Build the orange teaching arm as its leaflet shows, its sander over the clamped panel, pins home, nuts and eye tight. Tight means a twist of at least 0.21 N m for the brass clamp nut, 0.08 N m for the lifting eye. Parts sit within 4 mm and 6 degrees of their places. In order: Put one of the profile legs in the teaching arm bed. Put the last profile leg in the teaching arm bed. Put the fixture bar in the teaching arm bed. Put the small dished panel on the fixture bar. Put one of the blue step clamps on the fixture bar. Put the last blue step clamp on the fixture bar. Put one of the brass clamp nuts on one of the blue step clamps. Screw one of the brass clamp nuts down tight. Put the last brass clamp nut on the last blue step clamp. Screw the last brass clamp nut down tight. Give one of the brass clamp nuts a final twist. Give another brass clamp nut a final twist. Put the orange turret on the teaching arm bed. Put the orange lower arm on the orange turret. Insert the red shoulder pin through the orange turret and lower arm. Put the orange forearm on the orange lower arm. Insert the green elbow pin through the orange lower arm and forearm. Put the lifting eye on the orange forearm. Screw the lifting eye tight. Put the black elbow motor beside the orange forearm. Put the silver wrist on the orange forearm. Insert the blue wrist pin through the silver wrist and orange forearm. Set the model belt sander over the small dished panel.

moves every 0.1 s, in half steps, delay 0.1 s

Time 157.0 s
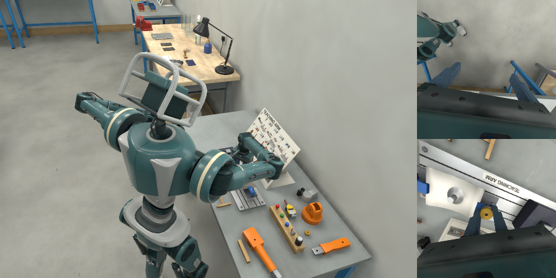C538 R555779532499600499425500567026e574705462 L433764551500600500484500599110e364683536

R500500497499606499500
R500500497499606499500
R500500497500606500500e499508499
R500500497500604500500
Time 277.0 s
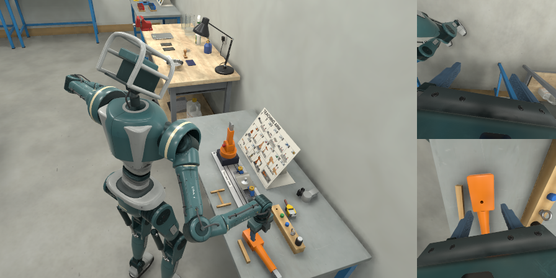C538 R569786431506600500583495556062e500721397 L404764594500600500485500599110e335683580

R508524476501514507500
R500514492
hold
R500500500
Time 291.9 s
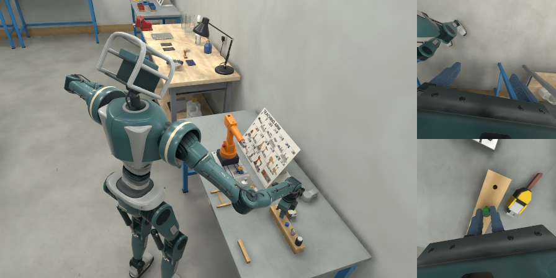C538 R603790466499600500562501579017e544714425 L404764594500600500485500599110e335683580

R499458501
R493454504500500500500
R474448516502502496500
R451444533505502490500
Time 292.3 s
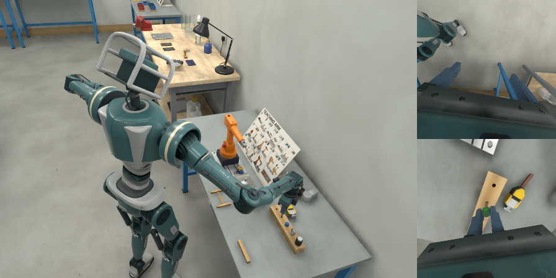C538 R602781467499600500562501579017e545709422 L404764594500600500485500599110e335683580

R431452546508502482500e472486452
R423460553511504473500e456518456
R421468553511508468500e450534462
R421472556514508465500e456532470
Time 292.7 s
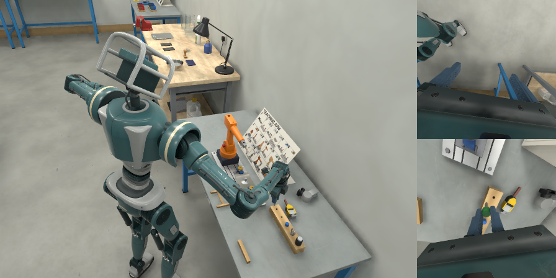C538 R590771475512599504563489577017e540705413 L404764594500600500485500599110e335683580

R419474557515508466500
R419474557515508466500
R420474559515508466500
R422474563515506466500
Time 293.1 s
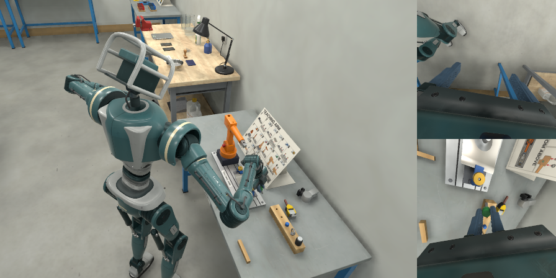C538 R571764488540591512561464570017e531714409 L404764594500600500485500599110e335683580

R425474566517506465500
R429474567518506467500
R433472572518506467500e478580564
R437470573516506468500e472586578
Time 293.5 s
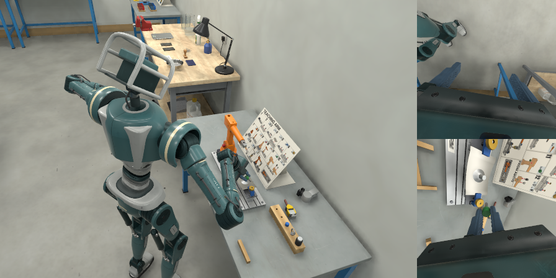C538 R557760500559578519554444563017e529724415 L404764594500600500485500599110e335683580

R441470578516506468500e465584588
R442470582518504467500e455582595
R444468586518504464500e431578593
R448468588517504465500e410572588
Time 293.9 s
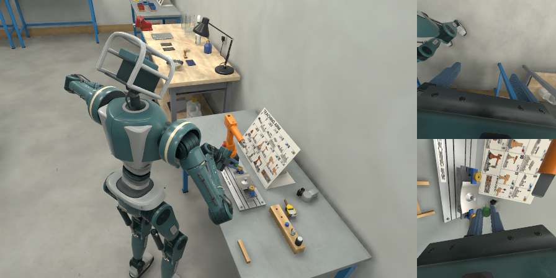C538 R543752519578557526538423552017e518745438 L404764594500600500485500599110e335683580

R451468591518504467500e422552587
R456468591519502465500
R458468592519500465500
R459468594518500467500
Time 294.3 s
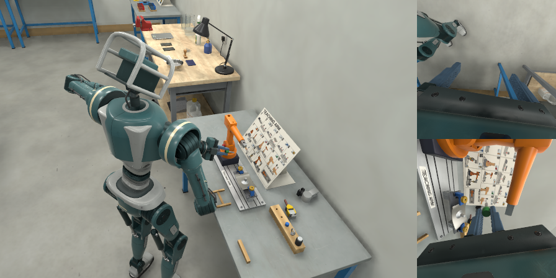C538 R533746538590532529519410540017e505754456 L404764594500600500485500599110e335683580

R459466596519500468500e479504591
R460468595518500469500e483498593
R468472591513500476500e483492587
R478478584510500485500e484486579
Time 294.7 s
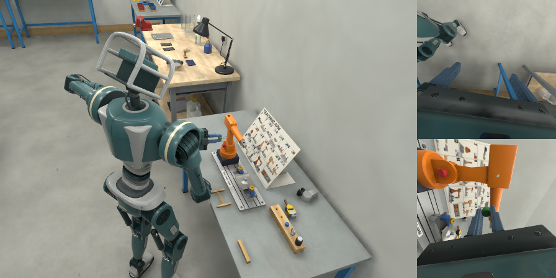C538 R526740555595509531500404529017e502754471 L404764594500600500485500599110e335683580

R495484562
R509492538501498499500
R511498517
R504500504
